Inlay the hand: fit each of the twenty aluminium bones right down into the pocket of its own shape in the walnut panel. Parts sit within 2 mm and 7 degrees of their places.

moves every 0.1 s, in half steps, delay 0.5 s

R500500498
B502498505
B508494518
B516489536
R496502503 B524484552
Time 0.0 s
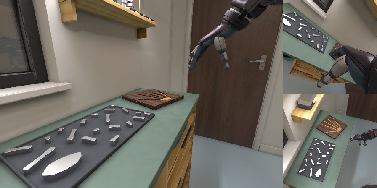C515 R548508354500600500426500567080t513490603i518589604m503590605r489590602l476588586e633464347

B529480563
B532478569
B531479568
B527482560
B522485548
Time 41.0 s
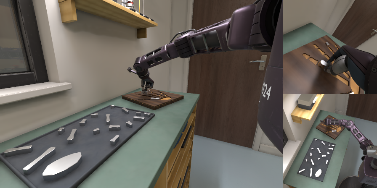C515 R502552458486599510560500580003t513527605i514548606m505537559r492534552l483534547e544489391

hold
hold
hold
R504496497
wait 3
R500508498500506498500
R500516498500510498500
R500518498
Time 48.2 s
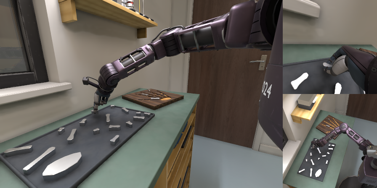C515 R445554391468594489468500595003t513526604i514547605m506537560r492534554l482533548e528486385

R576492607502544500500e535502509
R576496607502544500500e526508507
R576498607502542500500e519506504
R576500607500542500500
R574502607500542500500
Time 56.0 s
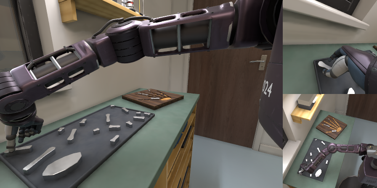C515 R410556331468594491472500596017t513518604i512560606m506536562r492534555l483533550e489491340

R502520498
R500512498t500504500i501496500
Ri501497500
Rt499504500i500497500
Rt500504500i500496500
Rt500504500
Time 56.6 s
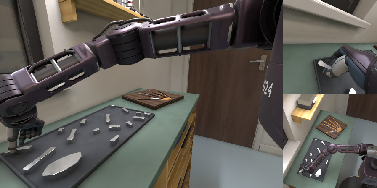C515 R410558331468594491472500596012t513521604i512555605m506536562r492534555l483533550e489492340

Rt500504500i500496500
R502498498t500501500i500499500
R502488498t500504499i500496499m500500499r500500499l500500499
R502478500i501496498m500500498r500500498l500500498
R508466507500502500500t501506498i501494498m500500497
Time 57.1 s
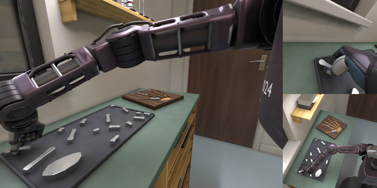C515 R410560331468594491472500596005t512526604i513550605m506537562r492534555l483533550e489494339

R514462519500506500500r500500498l500500498
R527458541500512500500m500500498r499500498
R541462561500518500500m500500498l500501499
R558464582500526500500t500505499r500501498l500501499
R569468596500530500500
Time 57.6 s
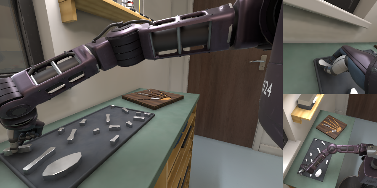C515 R410558331468594491471500596003t512527605i513549605m506537561r492534554l482533549e489492340

R577478602500532498500e541442561
R579486602500532498500e542442553
R581490602500534500500e545446548
R583496601500534500500e550470553
R582498599500532498500e554480552
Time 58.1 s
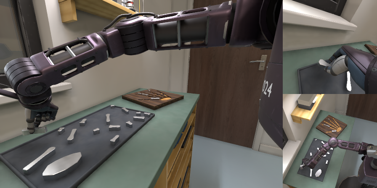C515 R418548344467594495483500599002t513528604i513548605m506537558r491534552l482533547e494485352

R583500595500532498500e556492552
R585498595502534498500e562494550
R587498592502534500500e561496546
R591500591502534500500e564496544
R590498589500532500500
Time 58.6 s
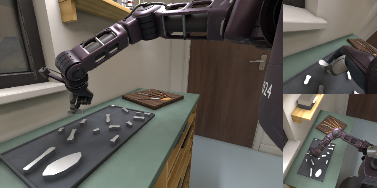C515 R437545370466594504511500599002t512527604i513548605m506537558r492535551l482534546e506473367

R592498589500532498500
R592498587500532498500
R593498585502532500500e567502529
R597498584502532500500e567502525
R597498582502532500500e566504521
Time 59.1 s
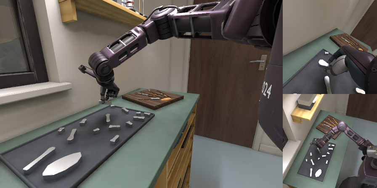C515 R459545395469594513539500592002t512527604i513548605m506537558r492535551l482534546e521472379

R599498581500534500500e565510519
R600498579500532500500e563510515
R602498577502532500500e558512512
R604498576502532498500t502505499i501496499e555514509
R604498576502534500500e551520508
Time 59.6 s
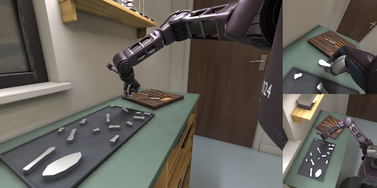C515 R482545418474594521563500578002t512527604i513548605m506537558r492535551l482534546e538473388

R605502574500534500500e548520504
R605508570500532500500e535518503
R594518560502526500500e524528505
R575526548502522500500e511532504
R552526532502516500500e502526502
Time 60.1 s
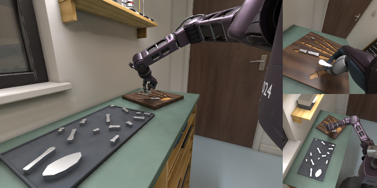C515 R508545439481594527582500557002t512527604i513548605m506537558r492535551l482534546e554475392

R530518518e496518503
R513508505502504500500e496512503
R506504501
hold
hold
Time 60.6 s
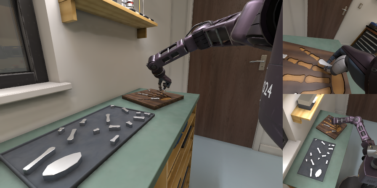C515 R532549456488594531594501535002t513528605i514549605m506537558r492535551l482534546e562481393

hold
hold
hold
hold
hold
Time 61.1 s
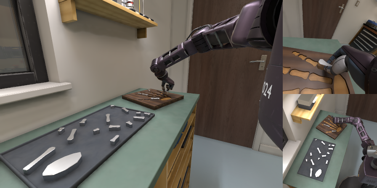C515 R536552459489594532595500531002t513528605i514549605m506537558r492535551l482534546e562484393

R499496496
R499496494
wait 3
R500508498499500496500
R500516498499500494500
R500518498
R500514498500502498500
R500508498
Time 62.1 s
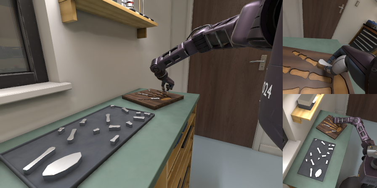C515 R536552458490594532595500531002t513528605i514549605m506537558r492535551l482534546e562484393

R499506496500500500500
hold
hold
hold
hold
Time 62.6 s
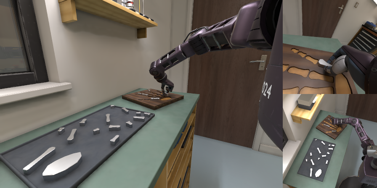C515 R536556459493595531595498530002t513528605i514549605m506537558r492535551l482534546e559485393

hold
R502500498t500502499i500497499
Rt500501500i500499500
Rt500498500i500502500
Rt500496500i500505500
R500498498t500492500i500509500m500500501r500500501l500500501
R500494498t499491500i499508500m500500502r500500502
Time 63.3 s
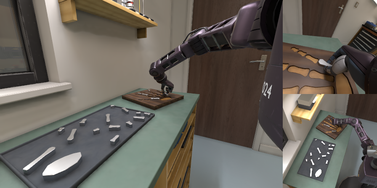C515 R536556458492595531595498530002t514528605i514549605m506537558r492535551l482534546e559486393

R500484498t499491500i499505500m500499503e509502502
R500474498t499498500m500500504l500500501
R502462498t500502500m500500502r499500502l500500501
R499454496t500503500m499500502l500500501
R501466496i500499500l500500501e504482501
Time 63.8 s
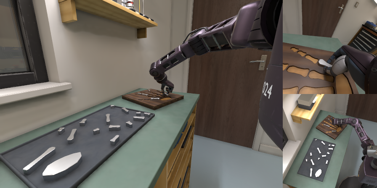C515 R536556458492595531595498530007t514525604i514553606m506537558r492535551l482534546e559486393

Rm500500501r500500501l500500501e498488500
R500496498
hold
Rr500499501
R495498497500498500500t500488500i500512500
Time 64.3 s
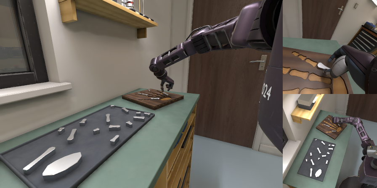C515 R536550458492595531595498530015t513520604i513558606m506536562r491535554l482534548e562484393

R486496493500496500500t500481500i500520500
R470494484498488498500
R450494474496480499500
R429496462496472499500
R412498449493464497500
R402498441493460497500e469484496
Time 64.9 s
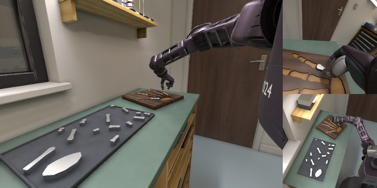C515 R536548458492595531595498531016t513519604i513559606m506536562r491534555l482534549e562482393

R402498435493458497500
R406498430493458497500
R409498427493456495500
R413498424495456495500
R416498420495456495500e464488493
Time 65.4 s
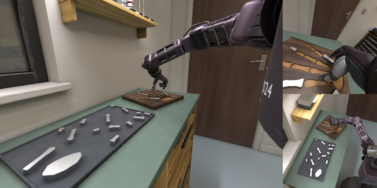C515 R522547451488596526588498548042t513502604i513577606m506536562r491534555l482534549e559481393

R419498415495458495500e463486491
R424498412495458495500e461486490
R428500409495458495500e459488488
R431498404495458495500e458488486
R434498399497458495500e456490485
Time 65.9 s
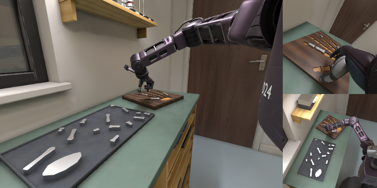C515 R498547433484597516564498577043t513501604i513577606m506536562r491534555l482534549e550478392

R437498397497458495500e453488481
R441498392497456495500
R446498389499458494500
R449498384499458494500e442486469
R452498379499458494500e434470457
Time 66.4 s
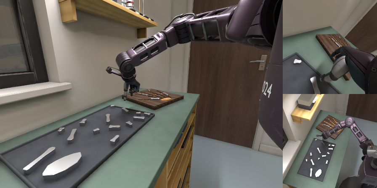C515 R479547411485599506532499595043t513501604i513577606m506536562r491534555l482534549e539475389

R455498375501456494500e432470451
R459498372501458494500e437486452
R464498369501458494500e435488444
R468498366501458494500e435476432
R471506361501458496500e431484423
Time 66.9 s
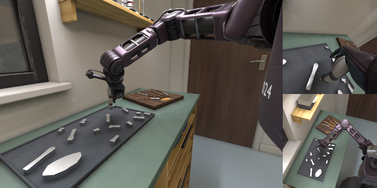C515 R465547384489599500495500600043t513501604i513577606m506536562r491534555l482534549e526472383

R474520356503458495500e433504422
R479532363503460495500e437522423
R484534383501466496500e449526431
R489528410502476498500
R496520440500484500500
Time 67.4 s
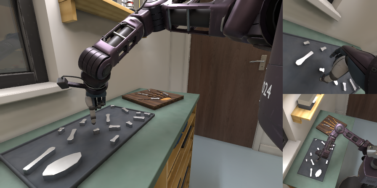C515 R455547351496600498459500591043t513501604i513577606m506536562r491534555l482534549e509466368

R499512467500492500500
R501506487500496500500
hold
hold
hold
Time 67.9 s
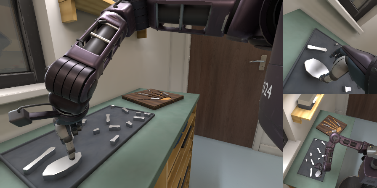C515 R450554321500600500433500574043t513501604i513577606m506536562r491534555l482534549e495470350

hold
hold
hold
hold
hold
R500512500
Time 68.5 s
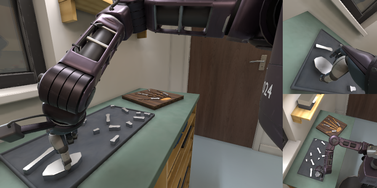C515 R450556317500600500430500572043t513501604i513577606m506536562r491534555l482534549e493471347

R500522500
R502522500
R502512498
R502504498
hold
hold
Rt500506500i500496500l501499501
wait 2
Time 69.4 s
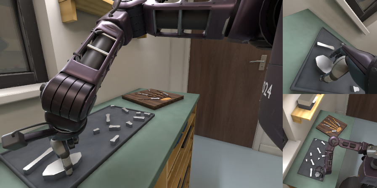C515 R450559317500600500430500572043t513501604i513577606m506536562r491534555l482534549e493474347

Rt500504500i500496500
Rt500503500i500496500
Rt500503500
Rt500504500i500496500
Rt500504500i500496500
Rt500504500i500496500
Rt500501500i500499500
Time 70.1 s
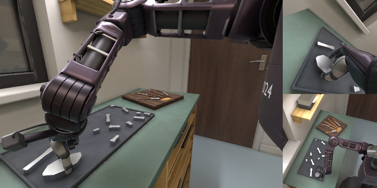C515 R450559317500600500430500572034t513508604i513572606m506536562r491534555l482533550e493474347

Rt500506500i500494500m500500499r500500499l500500499
Rt500509499i500491499m500500497r500500497l500500498
R502494498l501500498
R502484498t501510499i501490499m500500497l501500498
R501472504m500500497r500500498l501501498
R501462516t500510499r500500498
R504460538m500500497r500500498l500500498e525462532
R508460566e536460546
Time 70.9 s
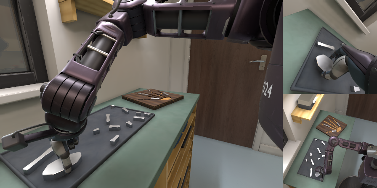C515 R450559317500600500430500572028t513511605i513568606m506536561r491534555l482533549e493474347

R512462596m500500497r500500498l500500498e553462567
R517464619e571470583
R523472630e582484589
R528480631500502500500m500501498r500501498l500501499e592508595
R533488626e597532594
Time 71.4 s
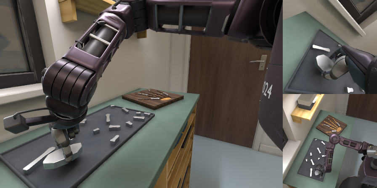C515 R450553321500600500430500572028t513512604i513567606m506536557r492534551l483534546e495469351

R536496621e602546585
R542498620e605548572
R544500613e604542558
R549498608502502500500t501510499r500501499l500501499e602540546
R555498607e597532535
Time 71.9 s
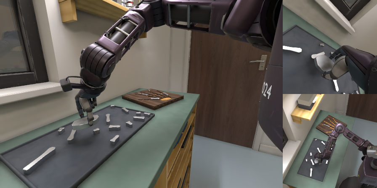C515 R454545350500600500430500572028t512512604i513567606m506537554r492534549l482534544e513464371

R560498602
R561498597
R566496592500502500500e588524512
R572498589
R577498584
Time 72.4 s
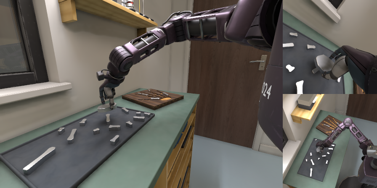C515 R464545380500600500431500572028t512512604i513567606m506537553r492535548l482535544e538475388

R580498581
R585496574
R590496571502502500500
R594498568
R597498563500502500500
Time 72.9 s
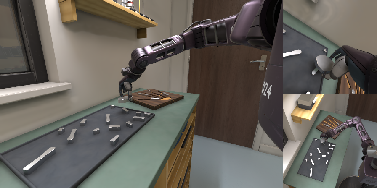C515 R480545405500600500432501573028t513512604i513567606m506537553r492535547l482535543e561481393

R605500560
R608504555
R604514548
R589524536e544522476
R567528525502502500500
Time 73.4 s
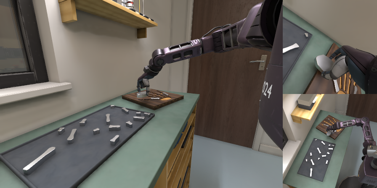C515 R502545425500600500432500574028t513512604i513567606m506537553r492535547l482535543e582486391

R542522516
R522514508
hold
R502500498
R500498498
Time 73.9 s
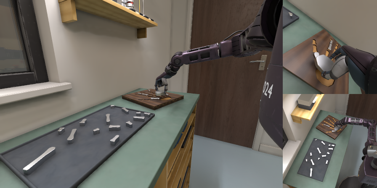C515 R527548438500600500433500574028t513512604i513567606m506537553r492535547l482535543e598491384

hold
hold
hold
hold
hold
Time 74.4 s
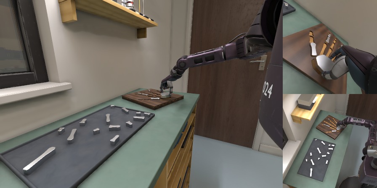C515 R533552441500600500433500575028t513512604i513567606m506537553r492535547l482535543e600492383

hold
R497498496
hold
R497498496
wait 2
R499508496
R501516496
R501518496
R500514498
R500510498
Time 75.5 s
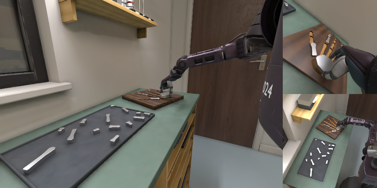C515 R533552441500600500433500575028t513512604i513567606m506537553r492535547l482535543e600492383

R500506498
hold
hold
hold
hold
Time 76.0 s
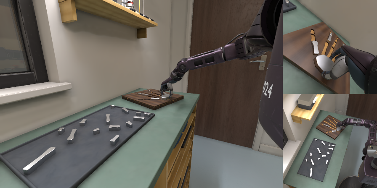C515 R533555440500600500433500575028t513512604i513567606m506537553r492535547l482535543e600492383

hold
R498500498t500505500i500495500
Rt500499500i500499500
Rt500498500i500502500
Rt500496500i500504500
R500498498t500492500i500508500m500499502r500500501l500500501
R500494498t500493500m500500505l501498504
R499486496t500496500i500504500m500499507r500499505l500499503
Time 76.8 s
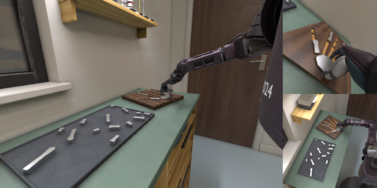C515 R533556441500600500433500575029t513511605i513568606m506537553r492535547l482535543e599492383

R499476496m500499506r500499504l500498505
R500460498m500500505l500500503
R500454498r500500502
R500466498r500500502l500500501
R500486498l500500501
